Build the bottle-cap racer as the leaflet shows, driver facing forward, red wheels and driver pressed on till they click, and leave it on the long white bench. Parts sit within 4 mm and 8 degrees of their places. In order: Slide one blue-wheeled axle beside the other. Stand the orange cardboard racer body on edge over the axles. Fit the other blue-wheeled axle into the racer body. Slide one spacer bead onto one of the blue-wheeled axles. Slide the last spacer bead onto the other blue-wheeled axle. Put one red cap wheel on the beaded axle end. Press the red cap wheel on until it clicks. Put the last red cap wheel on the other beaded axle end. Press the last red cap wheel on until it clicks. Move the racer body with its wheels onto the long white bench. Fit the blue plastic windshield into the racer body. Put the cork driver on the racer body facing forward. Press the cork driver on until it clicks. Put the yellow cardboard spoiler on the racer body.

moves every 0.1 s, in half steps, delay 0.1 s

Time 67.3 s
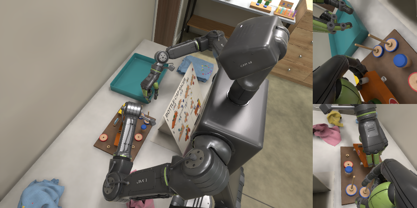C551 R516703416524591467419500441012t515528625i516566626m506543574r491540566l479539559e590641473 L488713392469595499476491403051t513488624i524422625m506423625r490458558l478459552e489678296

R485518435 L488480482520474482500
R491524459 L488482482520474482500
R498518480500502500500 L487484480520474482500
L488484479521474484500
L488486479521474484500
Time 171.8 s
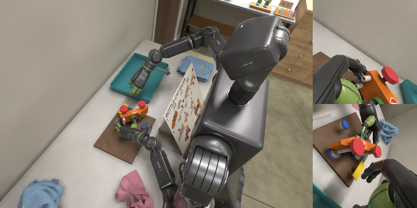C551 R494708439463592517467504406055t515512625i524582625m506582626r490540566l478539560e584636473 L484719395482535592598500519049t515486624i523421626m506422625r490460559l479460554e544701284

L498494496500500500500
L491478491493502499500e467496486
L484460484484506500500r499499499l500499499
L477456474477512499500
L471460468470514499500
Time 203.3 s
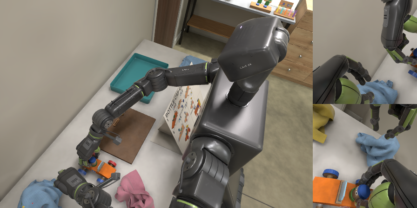C551 R452717338502600500436501424025t515526625i524564625m506566625r490540566l478539559e519655410 L440697307460591505565532432020t515471625i524436625m506436626r490460566l478461559e508629226

Rt503527490r500500497l501500497
R503492501t503527490i498484495m500487495r500500497l501501498
R503490501l501501498
R503490501r500500497l500500498
R503494501
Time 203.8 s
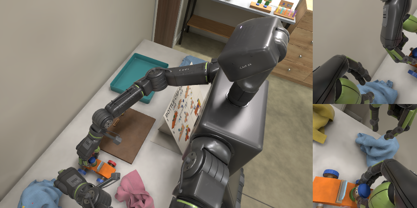C551 R452716338502600500436501424022t515528624i524564626m506566625r490540561l479540555e519655410 L440697307460591505565532432020t515471625i524436625m506436626r490460566l478461559e508629226

Rr500500497l500500498
hold
R503498501
R503502501r499501499l500501499
R503504501t502521493i498488496m500490496r500501499
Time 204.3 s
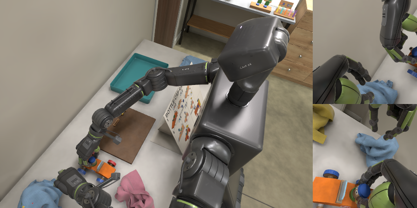C551 R452716338502600500435501424022t515528624i524564626m506566625r490540558l479540552e519655410 L440697307460591505565532432020t515471625i524436625m506436626r490460566l478461559e508629226

R503502501t501507498i499496499m500497499
Rt500499500i500501500m500501500r500499501l500499501
Rt500497500i500503500m500503500r500499501
Rt500496500i500505500m500505500
Rt500489500i500514499m500513500r500500502l500500503
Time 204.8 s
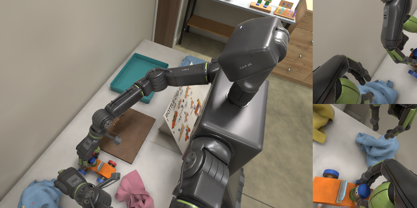C551 R452716338502600500435501424028t515525624i524567626m506569625r490540558l478540553e519655410 L440697307460591505565532432020t515471625i524436625m506436626r490460566l478461559e508629226

Ri499511499m500510500r500501505
Rt500494500i499507500m500505500l500500502
Rr500499503l500500502
Rr500500502
R503496501i500499500r500500502
R503484501l500500502
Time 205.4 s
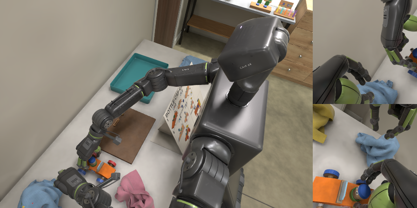C551 R452716338502600500436501424047t515516624i523578626m506577625r491540563l478540556e519655410 L440697307460591505565532432020t515471625i524436625m506436626r490460566l478461559e508629226

R503472501r500500502e493482504
R504468503
R505470502l501499502
R503482501
R503492501
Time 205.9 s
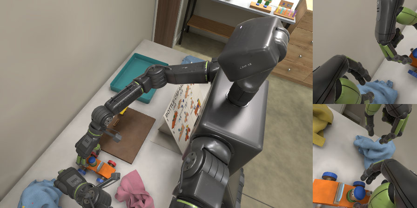C551 R452711338502600500435501424046t515516624i523577625m506577625r491540566l478539559e518652412 L440697307460591505565532432020t515471625i524436625m506436626r490460566l478461559e508629226

hold
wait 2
Rt500497501i500504501m499496498
Rt500489502i497514502m499480488
Rt500479500i495522500m499468468
Rt500477498i493522497m500473459
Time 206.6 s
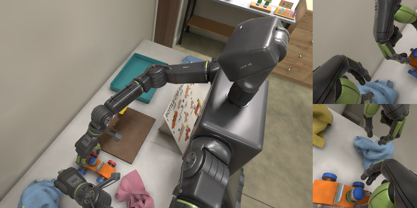C551 R452710338502600500435501424052t515509626i522587627m506564617r491540566l479539560e518652412 L440697307460591505565532432020t515471625i524436625m506436626r490460566l478461559e508629226

Rt500483497i494514496m501486467
Rt500491498m501497484
Rm501499494
Ri500501500m500501495
hold
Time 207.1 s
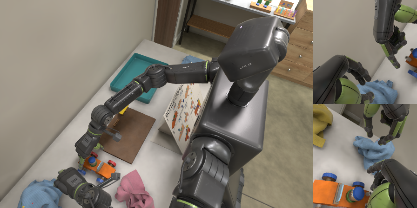C551 R452710338502600500435501424071t515488623i515605623m506543578r491540566l479539560e518652412 L440697307460591505565532432020t515471625i524436625m506436626r490460566l478461559e508629226

hold
hold
R509482520501498506500t500507502i500495502
R516466541502496512500
R525466566504494523500t500506501
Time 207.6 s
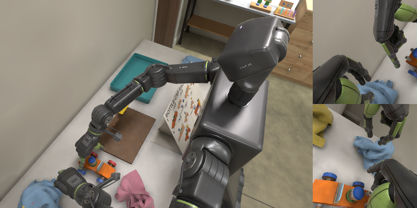C551 R453708340499600500436500423068t515491624i515603625m506544574r491540566l479539560e519651418 L440697307460591505565532432020t515471625i524436625m506436626r490460566l478461559e508629226

R535478584504492532500t500502500i500498500
R539488595505492534500t500508501i500491502m500500499r500500499l500501499
R540494597504492532500t500500499i500498500m500499500r499500500l500501500
R540498597505492529500t500499500e571502591
R538502598507492526500
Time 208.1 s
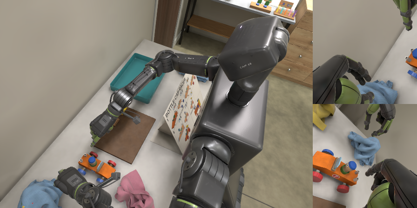C551 R460703361473596503443487419056t515499625i515596626m506544574r490540566l479539559e531652441 L440697307460591505565532432020t515471625i524436625m506436626r490460566l478461559e508629226

R536506599508492518500
R535508602509492511500
R534512600510492501500
R532514599511492494500
R531518597510492490500
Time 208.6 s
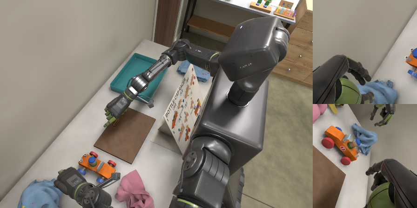C551 R470705389459591508452486414061t515495625i515599625m506543574r490540566l479540560e551647460 L440697307460591505565532432020t515471625i524436625m506436626r490460566l478461559e508629226

R531524597510492485500e525440529
R531532593510492485500e520458519
R526538584509492488500e521482513
R521542559507494492500e515504506
R514540533504496498500e510514501
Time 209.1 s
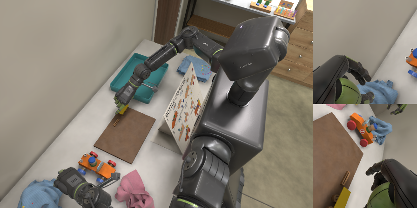C551 R478714416469594514458499409061t515495625i515599625m506543574r490540566l479540560e560636468 L440697307460591505565532432020t515471625i524436625m506436626r490460566l478461559e508629226

R508524514
hold
R500498500
hold
hold
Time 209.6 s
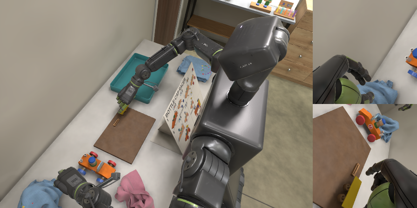C551 R479719419469594514459500409061t515495625i515599625m506543574r490540566l479540560e560638468 L440697307460591505565532432020t515471625i524436625m506436626r490460566l478461559e508629226

hold
hold
hold
R504498498
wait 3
R499518503
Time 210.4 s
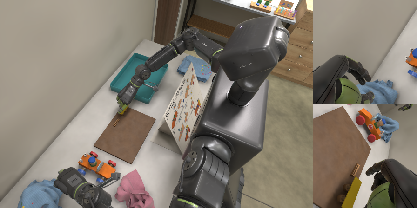C551 R480719419469594514459500409061t515495625i515599625m506543574r490540566l479540560e560638468 L440697307460591505565532432020t515471625i524436625m506436626r490460566l478461559e508629226

R497536504
R501536502
R503524501
R503512501
hold
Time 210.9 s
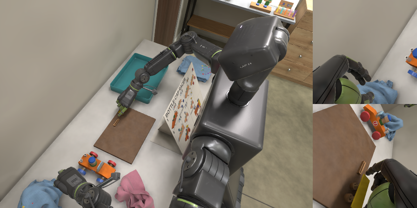C551 R479727419469594514459501409061t515495625i515599625m506543574r490540566l479540560e559642466 L440697307460591505565532432020t515471625i524436625m506436626r490460566l478461559e508629226

hold
Rt500504500i500495500
hold
Ri500495500
Rt500503500i500495500
Rt500503500i500495500
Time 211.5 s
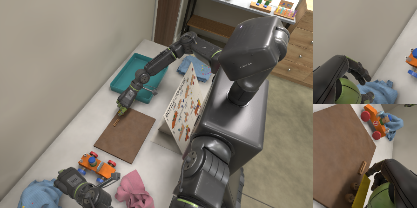C551 R479727419469594515459501409054t515499625i515593625m506543574r490540566l479540560e559642466 L440697307460591505565532432020t515471625i524436625m506436626r490460566l478461559e508629226

Rt500503500i500495500
Rt500503500i499500500
Rt500501500i500497500
Rt500505500i500492500m500500498r500500498l500500499
Rt500509500i501487500m500500497r500500497l501500497
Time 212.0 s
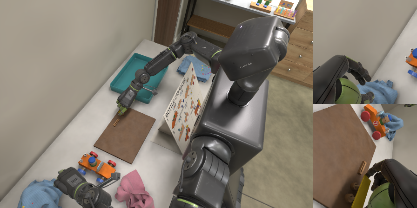C551 R479727419469594515459501409050t515502625i515589625m506543574r490540566l478540560e559642466 L440697307460591505565532432020t515471625i524436625m506436626r490460566l478461559e508629226

Rt500511501m500500497
Rt500513500i501487500m500500497r500500497l501500497
R503496501t500513500m500500497r500500497
R503488501m500500497l500500498
R501480502m500500497r500500497l500500498
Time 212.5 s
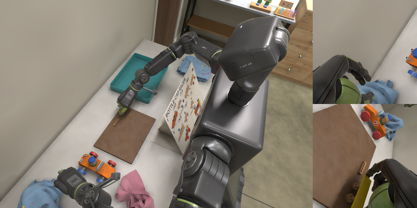C551 R479726419469594515459501409047t515503624i515587625m506543569r490540561l479540555e559642466 L440697307460591505565532432020t515471625i524436625m506436626r490460566l478461559e508629226

R502472499
R502470499m500500497r500501497l501501498
R503478501
Rm500500497r500501498l500501498
hold
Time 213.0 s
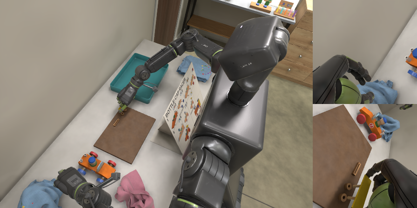C551 R479720419469594514459500409047t515503624i515587625m506543565r490541558l479541553e560639467 L440697307460591505565532432020t515471625i524436625m506436626r490460566l478461559e508629226

hold
Rm500501499r500501499l500501499
R501494497
R496476489
R490456474500500504500m500501500r500502499
R478448448500500509500e470474491
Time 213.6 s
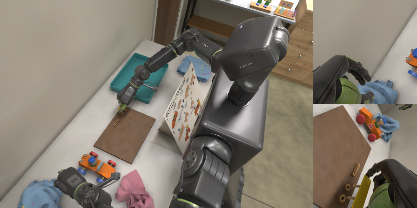C551 R478717418468594514459500409048t515503624i515587625m506544563r490542556l478542551e559637467 L440697307460591505565532432020t515471625i524436625m506436626r490460566l478461559e508629226

R468452426501500511500
R462458414500500512500
R460466410499500510500
R459472409500500509500
R459476409499500507500
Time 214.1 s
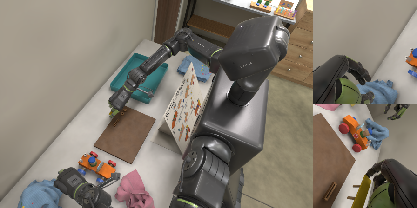C551 R467706396460591515459497409048t515503624i515587625m506545563r490543556l478542551e545638459 L440697307460591505565532432020t515471625i524436625m506436626r490460566l478461559e508629226

R458482407499500503500
R458484407501500497500
R457488405502500495500
R455490406502500492500e429492413
R457496405503500489500e434490404
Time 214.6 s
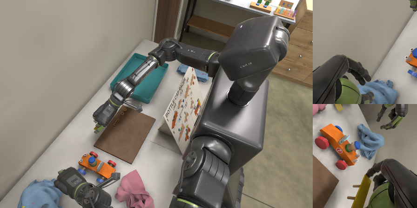C551 R456703373461591515459498409048t515503624i515587625m506545563r490543556l478542551e530641445 L440697307460592505565532432020t515471625i524436625m506436626r490460566l478461559e508629226

R458500407503498489500e440494396
R457508410501498490500e455510393
R460516415502500495500e471532393
R472526438501500497500e488546413
R484530463e501544440
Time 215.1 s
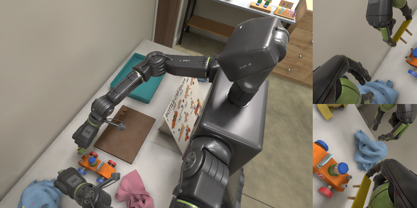C551 R443705348470594517460504408048t515503624i515587625m506545563r490543556l478542551e516643417 L440697307460592505565532432020t515471625i524436625m506436626r490460566l478461559e508629226

R495520487
hold
hold
hold
R502506499500502500500
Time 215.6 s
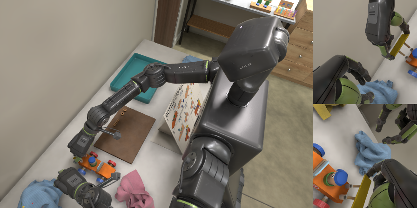C551 R441709343470594518460504408048t515503624i515587625m506545563r490543556l478542551e516648409 L440697307460591505565532432020t515471625i524436625m506436626r490460566l478461559e508629226

R502512499501502497500
R502512499
R501508502
R502506504
R504506503
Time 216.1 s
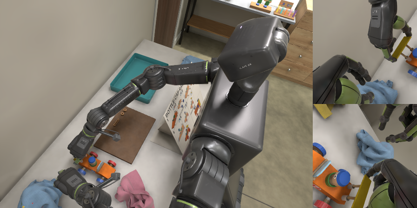C551 R440713343472594518459505409048t515503624i515587625m506545563r490543556l478542551e516650407 L440697307460591505565532432020t515471625i524436625m506436626r490460566l478461559e508629226

hold
hold
hold
R503502501
R503508501
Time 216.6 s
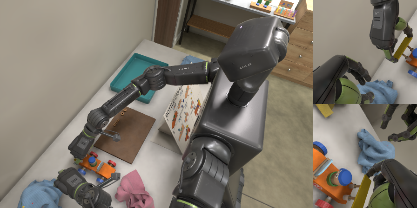C551 R440713343471594518459505409048t515503624i515587625m506545563r490543556l478542551e516650407 L440697307460591505565532432020t515471625i524436625m506436626r490460566l478461559e508629226

R504510500
R504508500t501509500i500490500
R503504501t500503500i500497500
Rt500499500i500501500
Rt500497500i500503500
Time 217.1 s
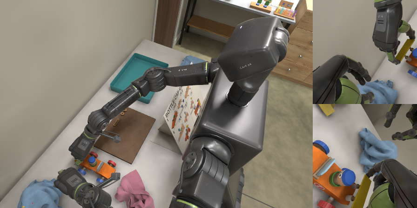C551 R440716343471594518459505409049t515502624i515587625m506545563r490543556l478542551e517652406 L440697307460591505565532432020t515471625i524436625m506436626r490460566l478461559e508629226

Rt500495500i500505500
Rt500490500i500512500m500499505r500498504l501498502
Rt500494500i500509500m500498507l500499502
Rt500498500m500498508r500498507l501498506
R503494501t500502500m500500506r500500504l500499504
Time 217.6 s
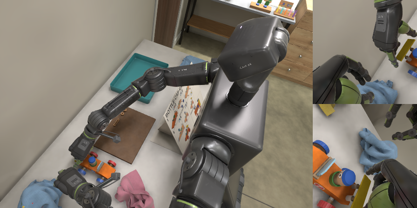C551 R440716342471594518459505409065t515492624i515600625m506543569r490541559l478541553e517652406 L440697307460591505565532432020t515471625i524436625m506436626r490460566l478461559e508629226

R503478501r500500502
R505458504m500501502r500500502l500500502
R513440523495498503500
R524434544489494509500m500500501
R533440569483492511500r500500502l500500502
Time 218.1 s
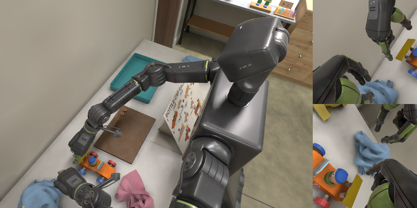C551 R443705347468594514461500408063t515494624i515600625m506544574r490541564l478540558e518648417 L440697307460591505565532432020t515471625i524436625m506436626r490460566l478461559e508629226

R542452584482490512500e544496613
R544466592482490510500e555498609
R542478589483490507500
R536490574486490503500r500499500
R527496554489492501500
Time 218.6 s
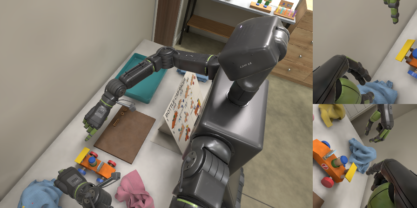C551 R453697368460592496470483406063t515494624i515600625m506544574r490541566l478539560e532649444 L440697307460591505565532432020t515471625i524436625m506436626r490460566l478461559e508629226

R514498529494496501500
hold
hold
R503498501
hold
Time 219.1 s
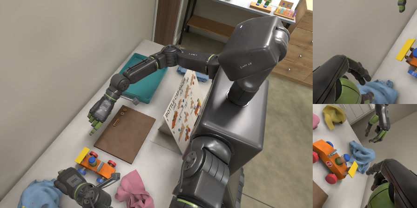C551 R454697371460591493472481406063t515494624i515600625m506544574r490540566l478539560e535649447 L440697307460592505565532432020t515471625i524436625m506436626r490460566l478461559e508629226

R504498503
R505498504
R505500504
hold
hold
hold
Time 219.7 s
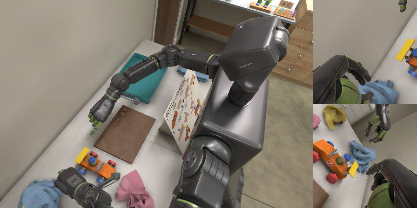C551 R455697372460591493472481406063t515494624i515600625m506544574r490540566l478539560e536650447 L440697307460591505565532432020t515471625i524436625m506436626r490460566l478461559e508629226

hold
hold
hold
hold
hold
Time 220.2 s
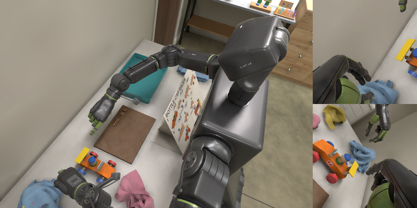C551 R455697372460591493472481406063t515494624i515600625m506544574r490540566l478539560e536650447 L440697307460591505565532432020t515471625i524436625m506436626r490460566l478461559e508629226

hold
hold
hold
hold
hold
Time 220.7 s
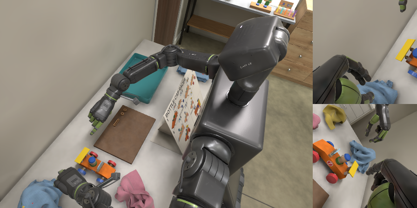C551 R455697372460591493472481406063t515494624i515600625m506544574r490540566l478539560e536650447 L440697307460591505565532432020t515471625i524436625m506436626r490460566l478461559e508629226

done
